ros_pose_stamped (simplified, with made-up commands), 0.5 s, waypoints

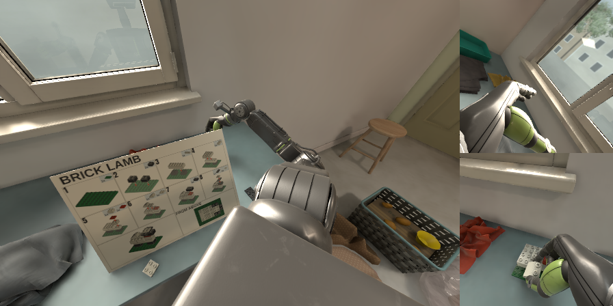R 434 -495 845, 26 48 -84, 87 -50 -1, 14, tips 15 26 124, 15 66 125, 7 45 63, -10 41 57, -22 41 51. L 510 202 1087, 62 -77 -12, -78 -63 -2, 96, tips 15 12 123, 21 -106 124, 4 -106 125, -13 -107 122, -28 -104 102. Head -59 44. Camera 63 -72 1281, 37 -61 -70, -86 -52 0
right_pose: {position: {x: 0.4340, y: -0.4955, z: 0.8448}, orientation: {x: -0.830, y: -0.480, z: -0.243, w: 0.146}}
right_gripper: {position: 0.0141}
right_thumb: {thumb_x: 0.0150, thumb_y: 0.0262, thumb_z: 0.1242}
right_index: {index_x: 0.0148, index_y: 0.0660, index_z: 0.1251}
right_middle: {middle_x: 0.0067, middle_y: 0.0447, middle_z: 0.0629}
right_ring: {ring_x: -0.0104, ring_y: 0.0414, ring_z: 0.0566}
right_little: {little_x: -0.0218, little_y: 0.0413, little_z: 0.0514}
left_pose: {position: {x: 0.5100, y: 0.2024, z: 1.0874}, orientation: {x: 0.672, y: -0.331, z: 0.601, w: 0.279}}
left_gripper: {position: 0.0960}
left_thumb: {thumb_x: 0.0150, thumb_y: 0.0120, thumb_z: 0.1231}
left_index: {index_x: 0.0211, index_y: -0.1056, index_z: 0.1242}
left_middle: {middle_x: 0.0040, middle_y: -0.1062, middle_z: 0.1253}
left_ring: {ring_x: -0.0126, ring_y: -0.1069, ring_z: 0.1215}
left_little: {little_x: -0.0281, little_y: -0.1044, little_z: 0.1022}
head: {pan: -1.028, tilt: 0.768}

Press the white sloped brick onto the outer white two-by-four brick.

right_pose: {position: {x: 0.4965, y: -0.4858, z: 0.8387}, orientation: {x: -0.831, y: -0.477, z: -0.246, w: 0.144}}
right_gripper: {position: 0.0000}
right_thumb: {thumb_x: 0.0191, thumb_y: 0.0618, thumb_z: 0.1100}
right_index: {index_x: 0.0211, index_y: 0.0328, index_z: 0.1101}
right_middle: {middle_x: 0.0067, middle_y: 0.0447, middle_z: 0.0628}
right_ring: {ring_x: -0.0104, ring_y: 0.0424, ring_z: 0.0561}
right_little: {little_x: -0.0216, little_y: 0.0417, little_z: 0.0509}
left_pose: {position: {x: 0.5105, y: 0.2024, z: 1.0872}, orientation: {x: 0.672, y: -0.331, z: 0.601, w: 0.279}}
